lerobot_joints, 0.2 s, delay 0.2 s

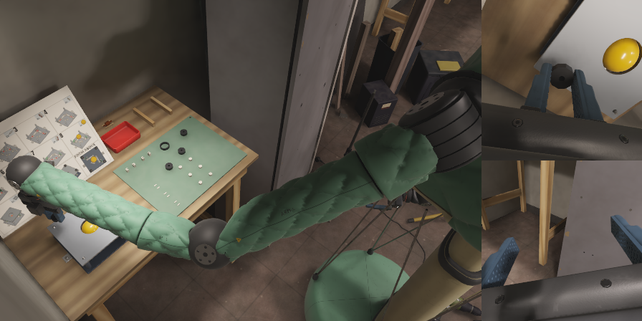R joints -44 21 -20 101 164 -29 -7, 243 -120 693, 80 58 -14, 59 -73 34, 110. L joints 34 45 0 56 36 -99 96, 764 849 973, -1 -1 -100, -86 -50 1, 25. Torso joints 891. Base. Camera -17 894 1983, 44 -45 -78, -69 -72 3
{"right_j1.pos": -44.1, "right_j2.pos": 20.7, "right_j3.pos": -19.7, "right_j4.pos": 101.2, "right_j5.pos": 163.9, "right_j6.pos": -29.4, "right_j7.pos": -7.0, "right_grip.pos": 100, "left_j1.pos": 34.1, "left_j2.pos": 45.1, "left_j3.pos": 0.4, "left_j4.pos": 56.0, "left_j5.pos": 36.0, "left_j6.pos": -98.7, "left_j7.pos": 96.3, "left_grip.pos": 23, "t1.pos": 891.1, "forward.pos": 0.0, "left.pos": 0.0, "turn_left.pos": 0.0}

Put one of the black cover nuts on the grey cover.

{"right_j1.pos": -44.1, "right_j2.pos": 20.7, "right_j3.pos": -19.7, "right_j4.pos": 101.3, "right_j5.pos": 163.9, "right_j6.pos": -29.4, "right_j7.pos": -7.0, "right_grip.pos": 100, "left_j1.pos": 36.3, "left_j2.pos": 45.2, "left_j3.pos": 0.1, "left_j4.pos": 49.9, "left_j5.pos": 34.9, "left_j6.pos": -94.8, "left_j7.pos": 97.1, "left_grip.pos": 0, "t1.pos": 890.9, "forward.pos": 0.0, "left.pos": 0.1, "turn_left.pos": 0.0}
